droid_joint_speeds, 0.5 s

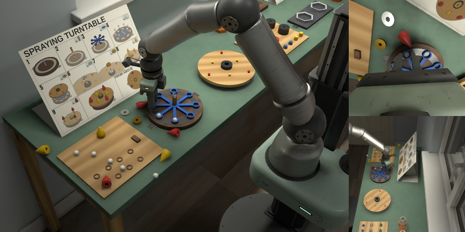R joints 58 30 -22 107 15 46 -25, 165 -478 41, 0 0 -100, -89 -46 0, 23. Torso joints 356. Camera 882 282 978, -53 -49 -69, -68 73 1

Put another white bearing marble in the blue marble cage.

[-0.34, -0.07, 0.00, -0.11, -0.07, 0.16, 0.40, 0.72, 0.000]
